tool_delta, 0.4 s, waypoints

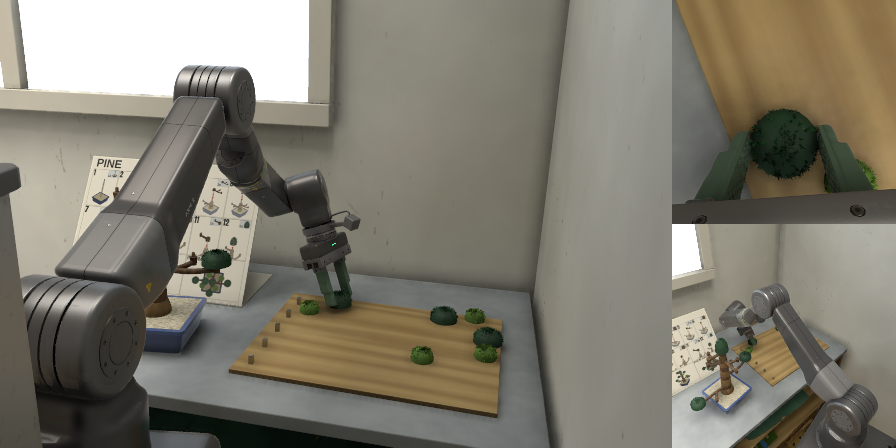R 16 519 1200, 29 94 -18, -53 0 -85, 51. Base. Camera 555, 1 29 96, 100 -2 0

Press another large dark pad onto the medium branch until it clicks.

R506514431500500500490 B500500500
